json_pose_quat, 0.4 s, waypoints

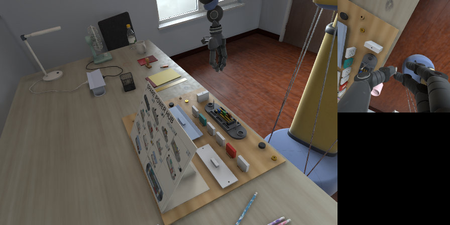R 440 -437 166, 9 19 -98, -98 -17 -13, 9, tips 0 -7 174, 15 40 179, -15 10 175. Camera 1191 187 707, -41 -64 -65, -77 62 -13
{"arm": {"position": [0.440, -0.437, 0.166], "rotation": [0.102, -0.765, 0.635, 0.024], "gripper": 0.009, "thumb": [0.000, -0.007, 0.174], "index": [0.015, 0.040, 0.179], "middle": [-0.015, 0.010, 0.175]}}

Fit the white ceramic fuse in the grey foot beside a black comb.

{"arm": {"position": [0.540, -0.363, 0.183], "rotation": [0.101, -0.780, 0.617, 0.030], "gripper": 0.000, "thumb": [0.000, -0.003, 0.172], "middle": [-0.015, 0.003, 0.172]}}
